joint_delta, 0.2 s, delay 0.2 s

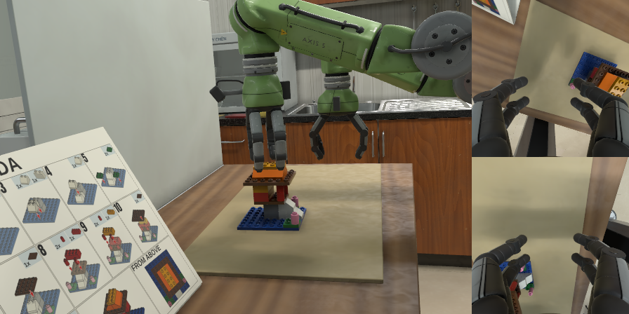R joints -6 -21 48 90 113 157 -67, 417 -163 118, 0 1 -100, -100 -9 0, 72, tips 18 -44 146, 18 44 147, -18 44 147, -18 -44 146. L joints -4 -17 80 49 123 144 -120, 496 167 176, 0 0 -100, 39 -92 0, 70, tips 18 43 146, 18 -43 145, -18 -43 145, -18 43 145. Torso joints 772. Base. Camera 234 1015 366, 35 -92 -20, -94 -34 -8

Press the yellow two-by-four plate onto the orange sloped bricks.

R535439545518483514450499t500500500i500500500m500500500r500501501 L500504497498500499501501t500500500i500500500m500500500r500500500 B500500500
